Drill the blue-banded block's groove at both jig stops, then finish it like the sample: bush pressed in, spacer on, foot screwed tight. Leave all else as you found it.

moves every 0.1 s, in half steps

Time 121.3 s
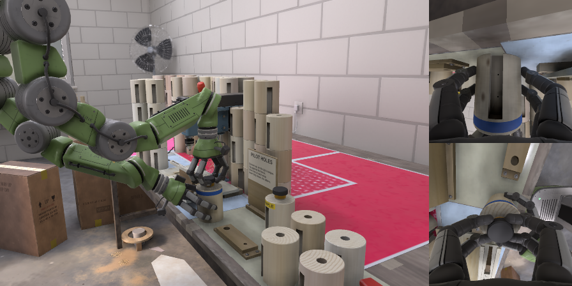C512 R493587502500600500418500442016t518483628i518515628m482519629r482480629e435539453 L491605503585550514484500599071t519540646i518453647m482452647r482542646e366545501

R498494501500614500500t500512494 Li499558480m499557481r499447478
R498494501499614498500t499510495 Li499558480m499557481r499447478
R498494501499616498500 Li499558480m499557481r499447478
R499494503502614499500i500479486 Li499558480m499557481r499447478
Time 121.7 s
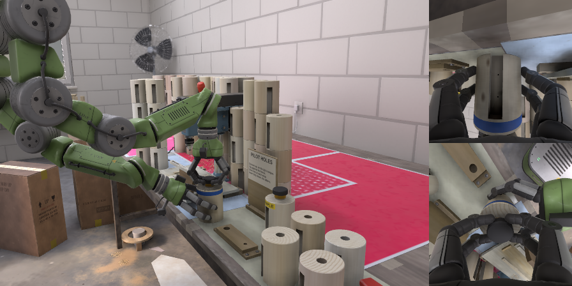C512 R493587502500600499403500525014t518484628i518514628m482519629r482480629e435536453 L491605503585551514484500599071t519540646i518453647m482452647r482542646e366544501

R501494502502614499500r500525485
R500494500500614500500
R500494500500614500500
R500494500499614498500
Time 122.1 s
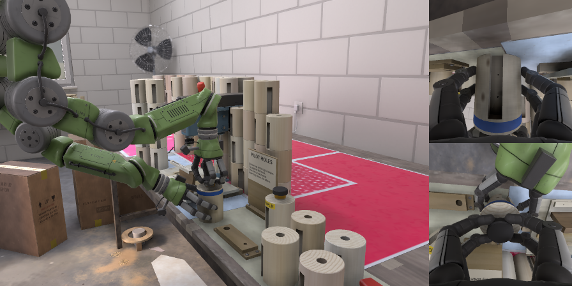C512 R493587502500600500456500590014t518484628i518514628m482519629r482480629e434533453 L491605503585551514484500599071t519540646i518453647m482452647r482541646e367544501

R500494500499614498500
R500494500500616500500
R500494500502616499500
R502494499501604497500
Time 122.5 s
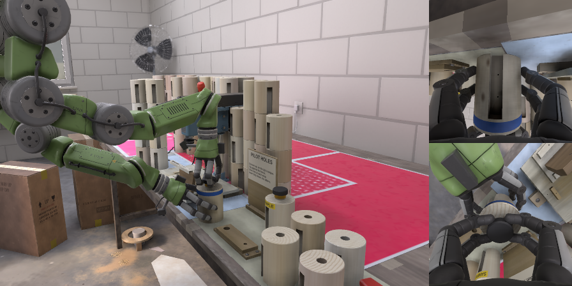C512 R493587503500600500539500592014t518484628i518514628m482519629r482480629e434529453 L491605503585551514484499599071t519540646i518453647m482452647r482541646e366544501

R499494498500586500500
R499494498500558500500
R500494500500528500500
hold
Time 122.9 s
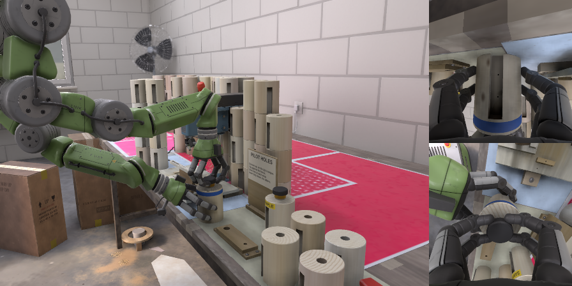C512 R493587503500600500575500567014t518484628i518514628m482519629r482480629e434527453 L491605503585550513485499599071t519540646i518453647m482452647r482541646e366544501

hold
R499494498500522500500i500480487
R499494498500544500500
R499494498499564498500
